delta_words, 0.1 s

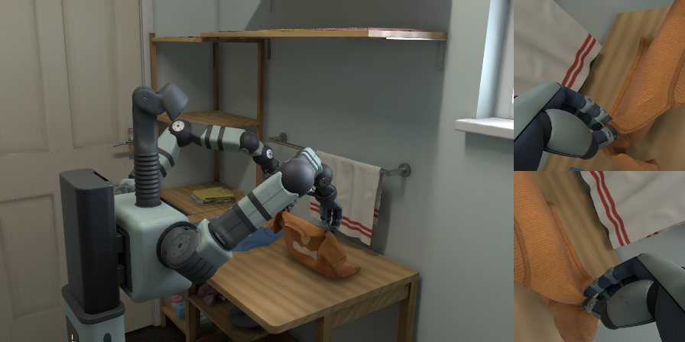R 219 547 1421, -6 99 -10, 58 12 80, 0, tips 13 37 102, 19 48 105, 4 46 104, -10 43 102. L 102 542 1591, -11 99 -3, -96 -11 -26, 0, tips 14 -36 103, 18 -48 105, 4 -48 105, -10 -43 102. Base. Camera 726, 0 25 97, 100 -1 0

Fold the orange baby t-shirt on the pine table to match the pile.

R left 16 down 13 near 11 tipnear 3 tipleft 3t501513494i498489496m499498499r500500500 L left 16 down 15 near 11 tipnear 1 tipleft 4t501486494i499511496m500505498r500500500
